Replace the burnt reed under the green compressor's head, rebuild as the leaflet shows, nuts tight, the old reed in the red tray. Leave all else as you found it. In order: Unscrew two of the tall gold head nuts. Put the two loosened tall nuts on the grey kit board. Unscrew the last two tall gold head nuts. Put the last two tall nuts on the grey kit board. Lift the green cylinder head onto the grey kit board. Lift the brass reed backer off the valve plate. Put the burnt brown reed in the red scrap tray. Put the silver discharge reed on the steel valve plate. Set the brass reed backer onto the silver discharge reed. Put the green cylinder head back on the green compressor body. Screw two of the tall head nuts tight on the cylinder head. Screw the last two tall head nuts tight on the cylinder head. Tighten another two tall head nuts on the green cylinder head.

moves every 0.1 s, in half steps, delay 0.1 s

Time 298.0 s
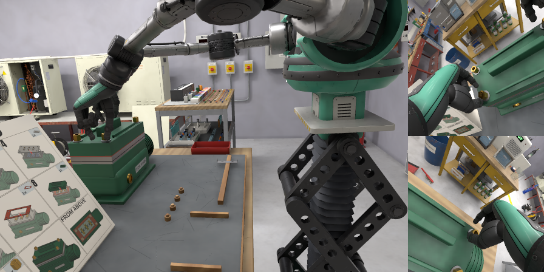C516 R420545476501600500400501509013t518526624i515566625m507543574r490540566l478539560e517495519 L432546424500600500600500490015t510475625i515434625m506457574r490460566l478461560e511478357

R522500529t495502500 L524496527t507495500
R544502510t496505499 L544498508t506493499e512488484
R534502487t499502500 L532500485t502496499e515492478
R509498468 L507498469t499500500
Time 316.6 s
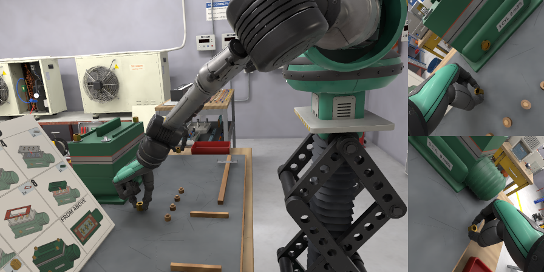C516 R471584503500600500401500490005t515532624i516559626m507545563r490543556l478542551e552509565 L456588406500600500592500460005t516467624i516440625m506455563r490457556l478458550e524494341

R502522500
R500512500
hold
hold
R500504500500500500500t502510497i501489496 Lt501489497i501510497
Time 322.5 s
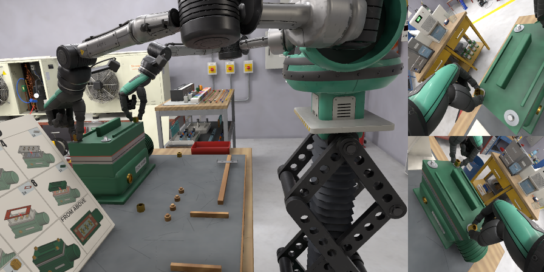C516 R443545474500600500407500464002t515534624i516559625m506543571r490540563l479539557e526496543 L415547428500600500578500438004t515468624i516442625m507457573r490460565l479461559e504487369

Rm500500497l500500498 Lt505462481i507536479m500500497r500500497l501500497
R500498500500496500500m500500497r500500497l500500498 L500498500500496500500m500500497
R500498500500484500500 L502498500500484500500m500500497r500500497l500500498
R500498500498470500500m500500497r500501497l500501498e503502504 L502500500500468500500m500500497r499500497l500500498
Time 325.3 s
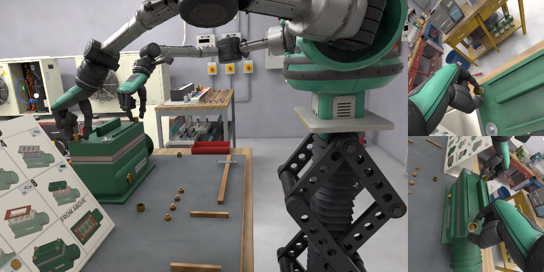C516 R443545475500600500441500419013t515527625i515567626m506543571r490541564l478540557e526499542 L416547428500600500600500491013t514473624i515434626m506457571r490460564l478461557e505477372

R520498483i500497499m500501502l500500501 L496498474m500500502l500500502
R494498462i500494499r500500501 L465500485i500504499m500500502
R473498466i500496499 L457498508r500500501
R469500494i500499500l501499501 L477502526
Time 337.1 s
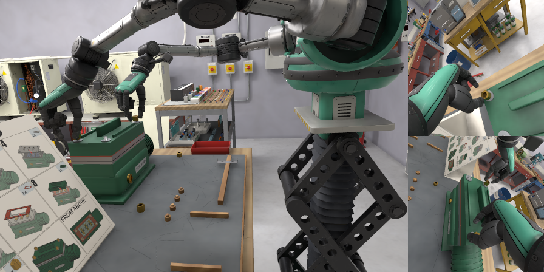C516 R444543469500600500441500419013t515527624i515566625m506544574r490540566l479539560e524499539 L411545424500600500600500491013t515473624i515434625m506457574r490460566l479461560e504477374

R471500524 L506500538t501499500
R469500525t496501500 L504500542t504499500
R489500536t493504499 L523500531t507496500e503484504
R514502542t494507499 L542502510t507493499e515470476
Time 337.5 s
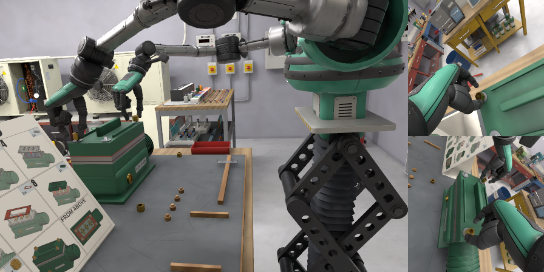C516 R440543473500600500441500419018t519522625i515567625m506544574r490540566l479539560e524499537 L413545429500600500600500491018t511478625i515434625m506457574r490460566l479461560e503477377

R530502524t498503499 L534500483t502497500
R533496489t501501500 L509496468t499500500
R535498475t502499500 L500498460
R534500473i501496499 L498502460e504514475
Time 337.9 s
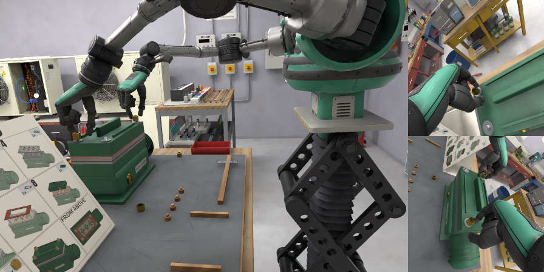C516 R443543478499600500441499419014t514528624i514570626m506544574r490540566l479539560e527499543 L417545429499600500600501490012t516472624i516433626m506457574r490460566l479461560e505473373

R509500466i501492499 L478500473e497528492
R482498460i501492499 L459498496e485530524
R469496478i500498500 L466498519
R469500511i500501500 L491502532
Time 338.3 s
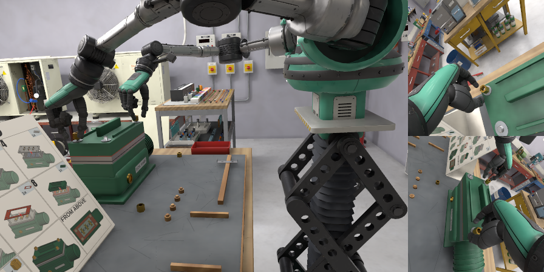C516 R445543471500600500441500419012t515527624i515565625m506544574r490540566l479539560e526499540 L413545423500600500600500491013t515473624i515434625m506457574r490460566l479461560e505477372

R469500523 L502500538
R469500525t495501500 L504498540
R489500536t492505499 L523500531t507496500
R515500544t494507499e522496541 L542502508t507494499
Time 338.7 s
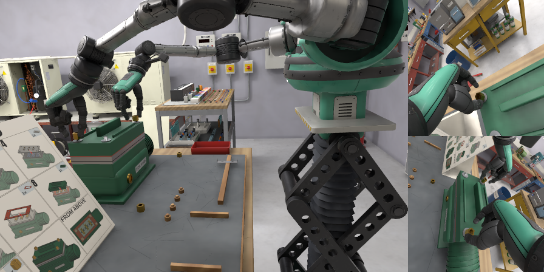C516 R440543473500600500441500419018t519522625i515566625m506544574r490540566l479539560e524499536 L413545429500600500600500491018t511478625i515434625m506457574r490460566l479461560e503478377

R530502524 L532502483t503497500
R533498489t501500500 L510496470t499500500
R535500475 L500496462
R534500473 L500498460
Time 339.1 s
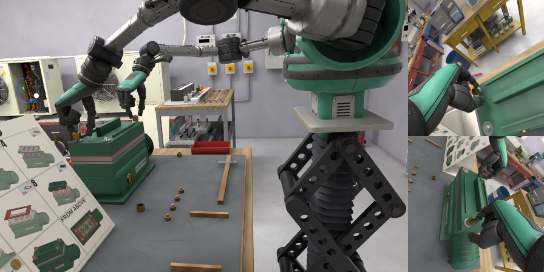C516 R443543478499600500441499419013t513528624i514569626m506544574r490540566l479539560e527499543 L417545429500600500600500490012t517472624i515433626m506457574r490460566l479461560e505476372

R511500466i501493499 L480500473e497504505
R482498460i501493499 L457498496e485510537
R469498480i500498500 L466498519
R469500511 L491502532
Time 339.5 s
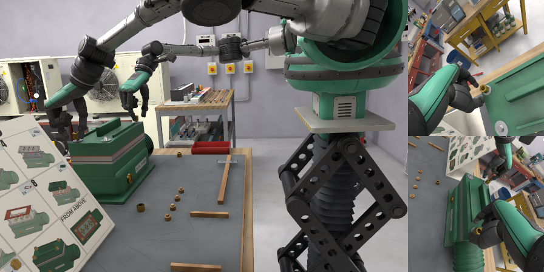C516 R445543471500600500441500419012t515527624i515566625m506544574r490540566l479539560e526499540 L413545424500600500600500491013t515473624i515434625m506457574r490460566l479461560e505477372

R469500523 L502500538
R469500525i500501500 L504498540t504499500
R489500536t493505499 L523498531t508496500
R516502542t495507499e522494541 L542500508t507494499
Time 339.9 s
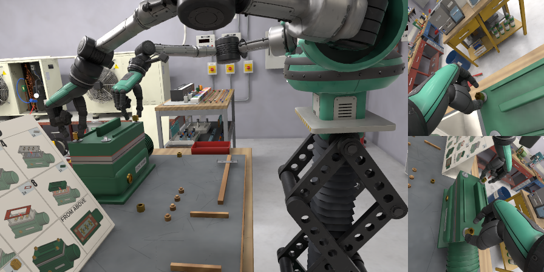C516 R440543473500600500441500419018t518522625i515566625m506544574r490540566l479539560e524499537 L413545429500600500600500491018t511478625i515434625m506457574r490460566l479461560e503478377

R530502524t499503500e522496541 L532500483t502497500
R531496489t501500500 L512498470t499500500
R533498475 L500498462
R534500473i501496500 L498500460
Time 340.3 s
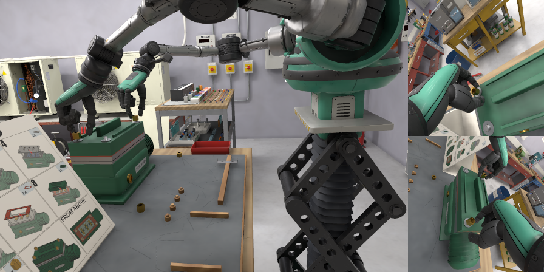C516 R443543478499600500441500419013t514528624i514570626m506544574r490540566l479539560e527499543 L417545429499600500600501490013t516472624i515433626m506457574r490460566l479461560e505475372

R511500466i501493499 L478500473
R484498460i500493499 L459500496
R469498478i500498499 L466500519e482508543
R469502511i500501500 L490502530
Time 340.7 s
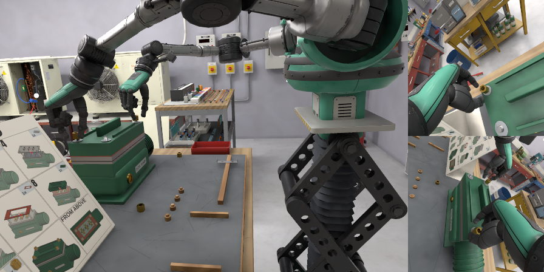C516 R446543472500600500441500419013t515527624i515566625m506544574r490540566l479539560e526499541 L415545423500600500600500491013t515473624i515434625m506457574r490460566l479461560e505478372

R469500523i500501500 L502498538
R470500527 L504498540t504498500
R489500536t492504499 L523500531t506496500
R514502542t493507499 L542500508t506493499
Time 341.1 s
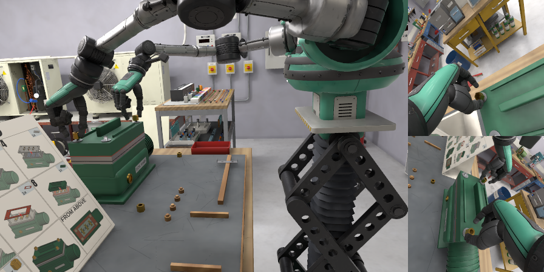C516 R440543473500600500441500419018t519522625i515566625m506544574r490540566l479539560e524499537 L413545430500600500600500491018t512478625i515434625m506457574r490460566l479461560e503477377

R530502522t498503499 L532500483t502497500
R533498491t501500500 L509498468t499500500
R533496477e508492515 L500498462
R534500473 L500500460
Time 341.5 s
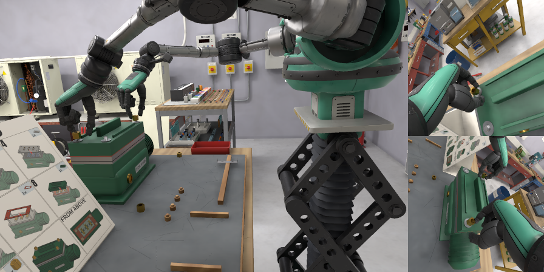C516 R443543478499600500441500419014t513528624i514570626m506544574r490540566l479539560e527500543 L417545429500600500600500490012t516472624i515433626m506457574r490460566l479461560e505475372

R509500466i501493499 L480500475
R482500460 L457498496
R469500480i500499500 L464498519e482508543
R467500511 L489502532
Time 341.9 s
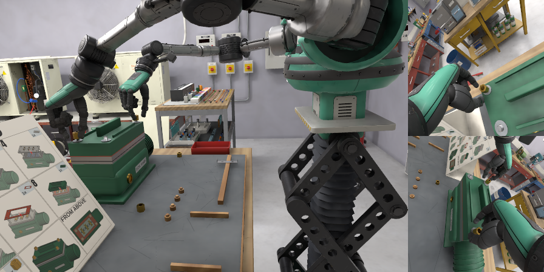C516 R445543471500600500441500419012t515527624i515566625m506544574r490540566l479539560e526499540 L414545424500600500600500491013t515473625i515434625m506457574r490460566l479461560e505477372

R469500523 L502500538
R471498522 L504498540t504497500
R492500531t497505499 L522500525t506493499
R518502540t499504500 L541502502t503494499
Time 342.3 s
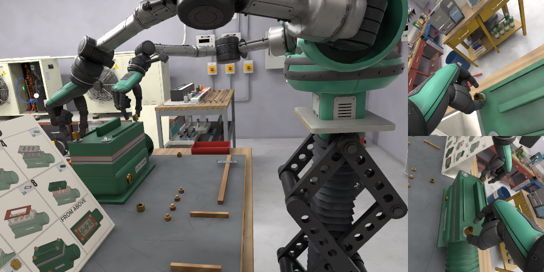C516 R440543473500600500441500419015t515524625i515566625m506544574r490540566l479539560e523499537 L413545430500600500600500490016t514477625i515434625m506457574r490460566l479461560e503477377

R526500514t500501500 L526500482t501499500
R521496477 L496496474t499501500
R510496470e493490491 L483498480
R500500486 L488500490
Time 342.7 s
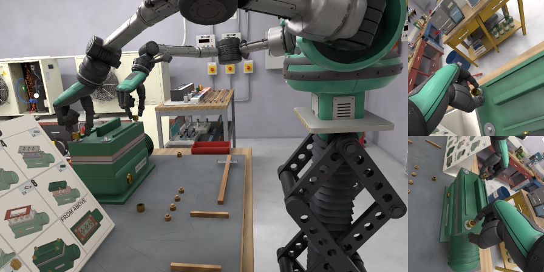C516 R443543476500600500441500419013t514528624i515567625m506544574r490540566l479539560e526500541 L416545429500600500600500491012t516472624i515434625m506457574r490460566l479461560e504476373

hold
hold
hold
hold
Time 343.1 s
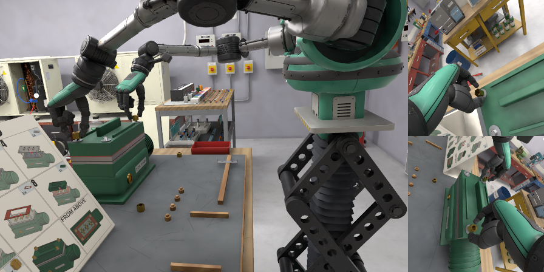C516 R442543474500600500441500419013t515527624i515566625m506544574r490540566l479539560e525499540 L414545427500600500600500491013t515473624i515434625m506457574r490460566l479461560e504476373

R502498500 L502500500
L502500500
hold
hold
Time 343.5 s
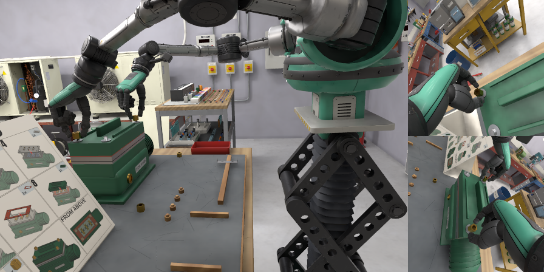C516 R443543474500600500441500419013t515527624i515566625m506544574r490540566l479539560e526499541 L415545428500600500600500491013t515473624i515434625m506457574r490460566l479461560e504476373

Rt500502500i500498500 Lt500498500i500503500
R502500500t500505500i500495500 L502498500t500495500i500505500
Li500505500
Rt500504500i500495500 Lt499496500i500505500
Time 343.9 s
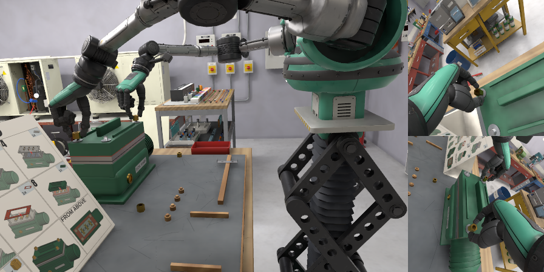C516 R443543474500600500441500419008t515530624i515564625m506544574r490540566l479539560e526499541 L415545428500600500600500491008t515470624i515437626m506457574r490460566l479461560e504476373

Rt500504500i500497500 Lt499496500i500504500
Rt501503499i501496499 Lt500498499
Rt501508498i502491497m500500498r500500497l500500498 Lt501493498i501508497m500500498r500499498l500500499
Rt501513496i502486495m500500497 Lt501488496i502513495m500500497r500500497l500500497
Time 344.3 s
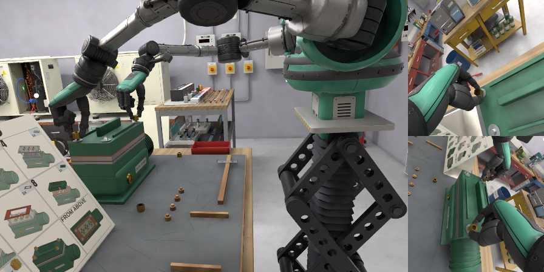C516 R443543474500600500441500419005t515533624i515562626m506544574r490540566l479539560e526499541 L415545428500600500600500491006t515468624i515439626m506457574r490460566l479461560e505476373

Rt501512496m500500497r500500497l501500497 Lt501487496i502514495m500500497
Rt501513496i502486496m500500497r500500497l501501497 Lt501486496m500500497r500500497
Rm500500497r500500497 Lt502486496m500500497r500500497l501499498
Ri502486495m500500497r500500497l500500498 Lm500500497r500500497l501499498
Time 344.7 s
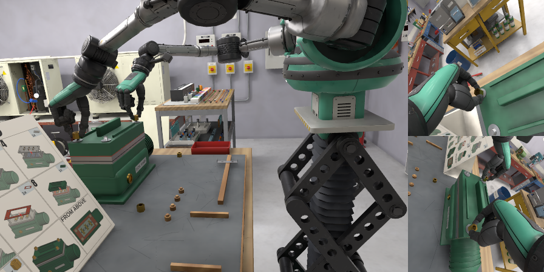C516 R443543474500600500441500419003t515534624i516561625m507544570r490540562l479540556e526499541 L415545428500600500600500491004t515467624i516440625m507456570r490460562l479461557e504476373

Rm500500497r500500497l500500498 Lm500500497r500500497l501499498
R500496500 L500494500m500500497r500500497l500500498
R500492500m500500497r500501497l500501498 L502490500
R502490500 L502490500m500500497r500499498l500500498
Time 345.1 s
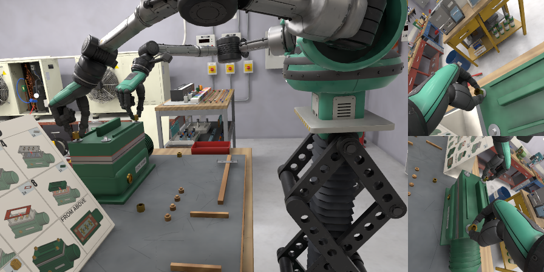C516 R443543474500600500441500419004t515534624i516560625m507544567r490540559l479540554e526499541 L415544428500600500600500491004t515467624i516440625m507456567r491460559l479460554e505476373

R502490500m500500497l500501498 L502492500
R500486500 L500486500
R500480500m500501498r499501499l500501499 L500480500m500499498r499499499l500499499
R500478500 L500478500e502486502
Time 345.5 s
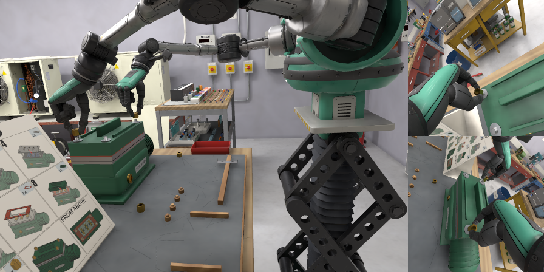C516 R443541474500600500441500419004t515533624i516560625m507544564r490541557l478541552e526498541 L415542428500600500600500491004t515467624i516440625m507456564r491459558l479460552e505475372

R500482500 L500482500
R500490500i502487496r500502499 Lr500499499l500499499
hold
hold
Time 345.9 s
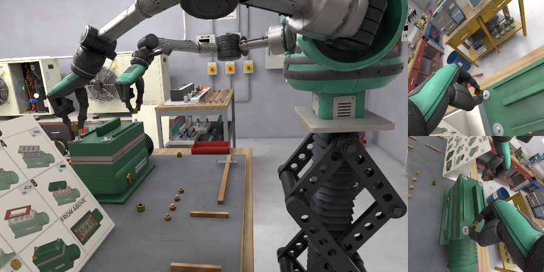C516 R443538474500600500441500419004t515534624i516560625m507545563r490543556l478542551e525497541 L415539428500600500600500491005t515467624i516440625m507455563r490458557l478458551e505473373

hold
hold
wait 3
R509502507500504500500 L512500496
R522504515500508500500 L527500494500502500500
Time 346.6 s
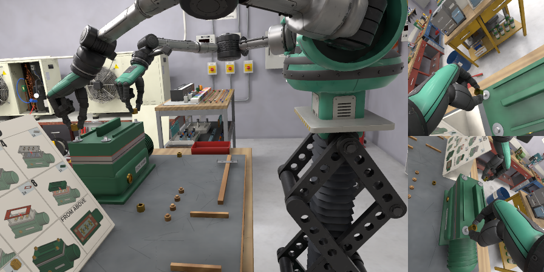C516 R443538474500600500441500419004t515534624i515560625m507545563r490543556l478542551e525497541 L415539428500600500600500491005t515467624i516440625m507455563r490458556l478458551e505474373

R545506530500516500500 L555498490500506500500
R563506541500522500500 L581498488500510500500
R581510553500528500500 L601496483500510500500e544480427
R587514556500530500500 L610498480500512498500e550482426
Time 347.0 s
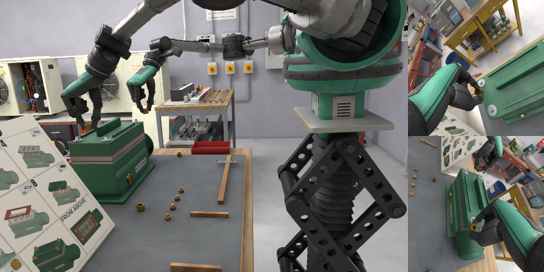C516 R452540481500600500432500427004t515534624i515560625m507545563r490543556l478542551e532497550 L427540425499600500599501486005t515467624i516440625m507455563r490458556l478458551e509471364

R589524558500532500500 L612508479500514498500e551504424
R583534555500534498500 L606520480500514498500e548524428
R576552547500536498500 L588548483500514498500
R564564539500536498500 L567574486500514498500
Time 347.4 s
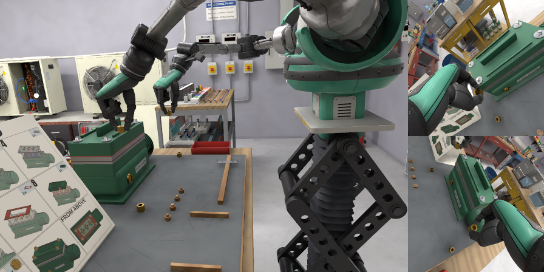C516 R470545493499600500417499445004t515534624i515560625m507545563r490543556l478542551e548497565 L449542421499600500597501477005t515467624i516440625m507455563r490458556l478458551e519472349

R553582531500536498500 L541600492500514498500e509552476
R542594524502534498500e532524513 L521608495500514498500e497558490
R533602519502532500500e512514502 L510612497500512498500e488552502
R526598514500532500500e512532496 L505608495502512500500e485540510
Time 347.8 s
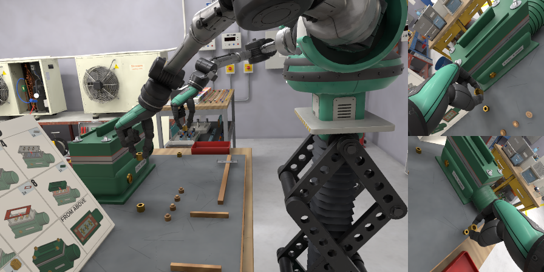C516 R480563499500600500406500467004t515534624i515560625m507545563r490543556l478542551e558502571 L457562420500600499595499468005t515467624i516440625m507455563r490458556l478458551e522482344

R524596511500530500500e509550493 L507606495502510500500
R522584511500526500500e505544491 L507592495500510500500
R513562508502518502500t502513495 L504568497
R509542505502510500500 L502548500500504502500
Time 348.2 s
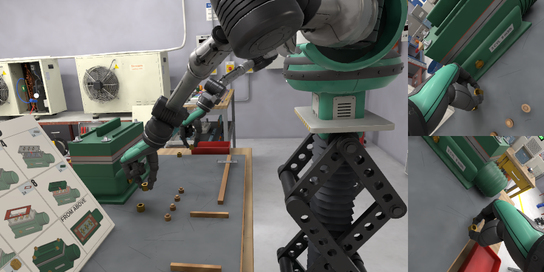C516 R484581501500600500401500486004t515534624i515560625m507545563r490543556l478542551e560508570 L458582419501600500592499461005t515467624i516440625m507455563r490458556l478458551e519489346

R502528502500504500500 L500532500
R500520500 L500522500
R502512500 L500510500
R502504500
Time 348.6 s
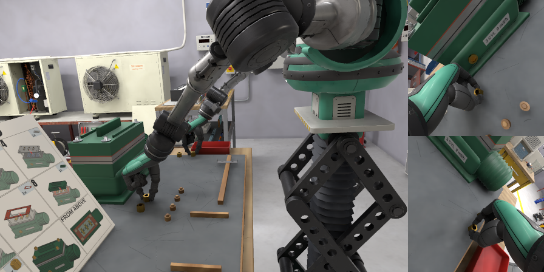C516 R485587501500600500401500489004t515534623i515561625m507545563r490543556l478542551e560511569 L458589419500600500592500460005t515467624i516440625m507455563r490458556l478458551e518494347

hold
hold
Rt501506499i501493498 Lt501493498i501507498
Rt500501500i500499500 Lt500501500i500501500
Rt500499500i500501500 Li500499500
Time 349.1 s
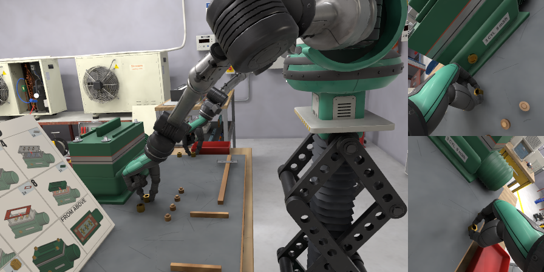C516 R485587501500600500401500489004t515534624i515561625m507545563r490543556l478542551e560512569 L458589419500600500592500460005t515467624i516440625m507455563r490458556l478458551e517494347

Rt500499500i500502500 Lt500501500i500498500
Rt500498500i500502500 Lt500501500i500498500
Rt500498500i500503500 Lt500503500i499497500
Rt500492500i500508500m500498503r500498504l501498502 Lt500508500i499492500m500501504r500500503l501502502
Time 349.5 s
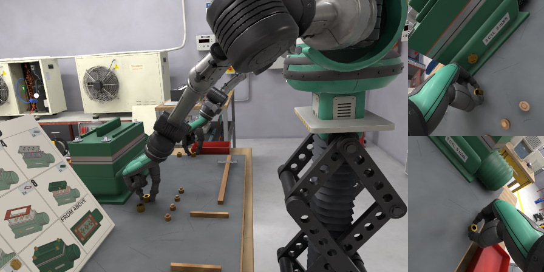C516 R485587501500600500401500489008t515531624i515563626m507545563r490543556l478542551e560512569 L458589419500600500592500460008t515469624i516438626m507455563r490458556l478458551e518494347

Rt500493500m500499504r500499503l501498503 Lt500507500r500501504l500501503
Rm500499508r500498507l500498505 Lm500501508r500503505l501502506
Rr500500504l500499504 Lr500501506l500501504
Rm499500506r500500504 Lm499499504
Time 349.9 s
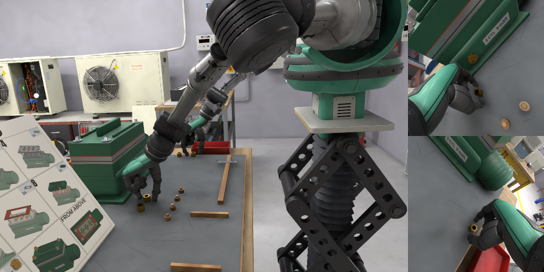C516 R485587501500600500401500489018t515524624i515571626m507543569r490541561l478539555e560512569 L458589419500600500592500460018t515476624i515430626m507457569r490460561l479460555e517494347

Rr500500502l501500502 Lm499500502r500499503l500500502
R500494500r500500502 L500494500m500500502r500500502
R500482500m500500501l500500502 L500482500502498500500m500500502l500500502
R496462499m500500501r500500502l500500502 L498458500506496499500m500500502r500500501e514490484
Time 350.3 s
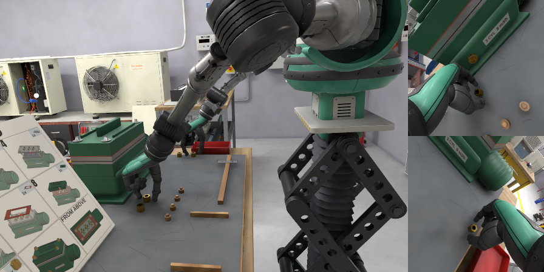C516 R485586501500600500401500489019t515524624i516571626m506543573r490541564l479539558e560512569 L458588419500600500592500460019t515477624i515429626m506457572r490460565l478460558e518494347

R489438496498502500500r500499501 L496428501508494497500e523480474
R475420494496504501500r500499501 L494406499510492497500e526470472
R460410490492506499500 L494392501512492496500l501501501e526462474
R450408487490508499500 L494388503514492496500
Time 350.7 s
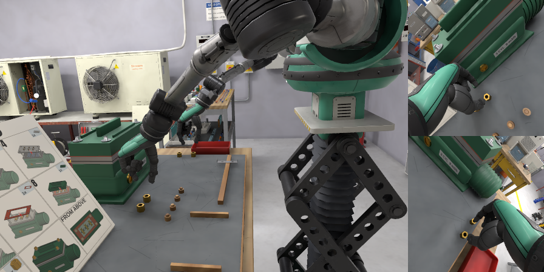C516 R481573500499600498400499491019t515524624i516571626m506543574r490541566l479539560e560508570 L457573419501600506594501465019t515477624i515429626m506457574r490460566l478460559e521490343

R445406486488508500500e470472490 L494384503514492496500
R445406484488508500500e468470487 L492386503514490496500
R443408484488508500500e465472485 L488388504514490496500
R443412482488510500500e463480481 L474400514513490494500
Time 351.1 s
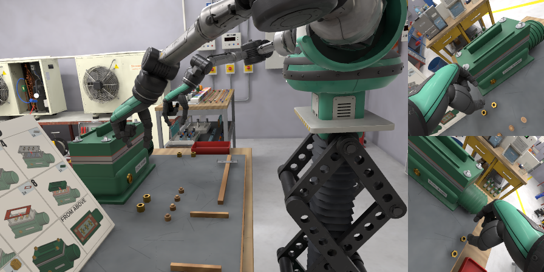C516 R471554497500599489400499496019t515524624i516571626m506543574r490540566l479539560e554503568 L455550420503599516596502471019t515477624i515429626m506457574r490460566l479461560e527483339

R440414478488510502500e458482476 L450416532515488494500
R435422471488510502500e453480471 L426442549515488494500
R429436458486510502500 L413476557516490496500
R427454444486510500500 L410496560514490496500
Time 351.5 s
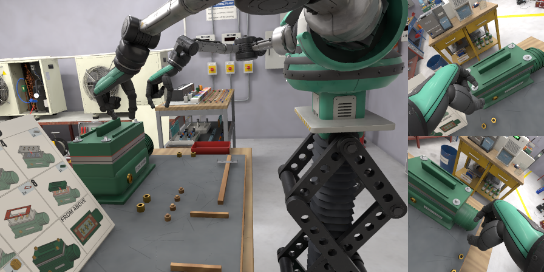C516 R459538492498598481400499503019t515524624i516571626m506543574r490540566l479539560e545498563 L445534427505596526598500479019t515477624i515429626m506457574r490460566l479461560e523478343

R427472430488510502500 L413504557512490498500
R430488423488508502500 L430504547510492499500
R431500419488508502500 L454504531
R436504422488508502500e448502425 L474502516504496501500
